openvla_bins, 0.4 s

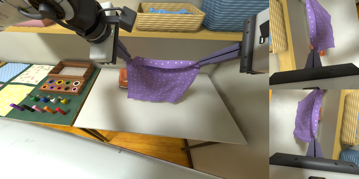R 264 -105 341, -18 -2 98, 8 -100 0, 2. L -30 -129 360, 30 3 95, -8 100 0, 2. Base. Head 14 52. Camera 1361, 0 -62 -79

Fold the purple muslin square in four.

132 102 157 156 130 126 1 133 102 158 156 129 127 0 128 128 128 128 128
